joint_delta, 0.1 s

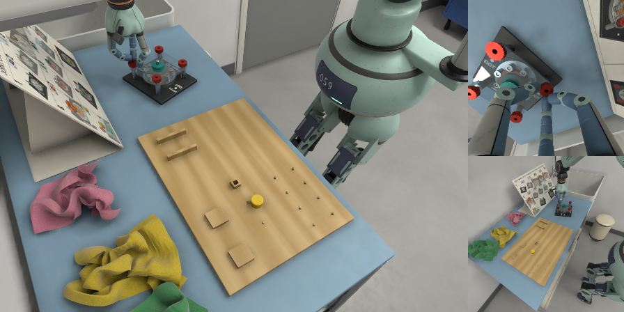R joints 28 49 72 4 53 29, 536 -289 68, 0 0 -100, 51 -86 0, 16, tips 0 -19 147, -1 13 139, -13 9 146. Torso joints 289. Base. Camera 739 480 606, -38 -52 -77, -85 53 6

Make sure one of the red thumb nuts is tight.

R497502498501501502515t500493499i525499507m494506500 B500500500
